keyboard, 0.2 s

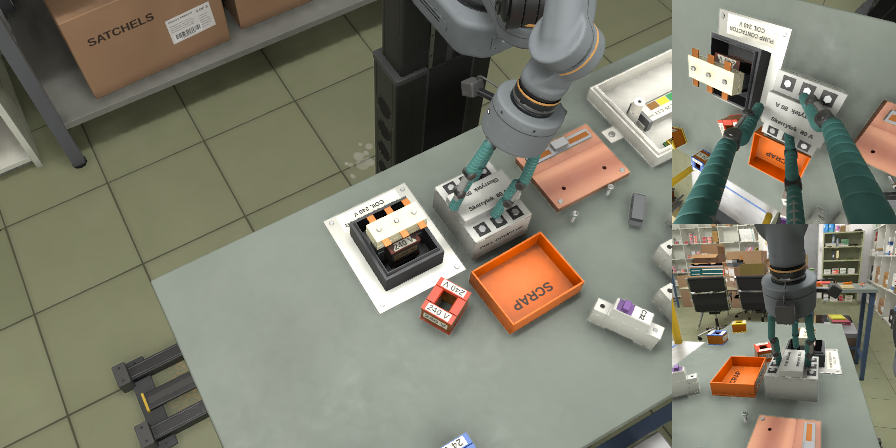R 167 960 619, -29 94 -15, 1 16 99, 64. Camera 2072, -5 86 51, 100 5 0

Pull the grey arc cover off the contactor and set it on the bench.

> f1 z15
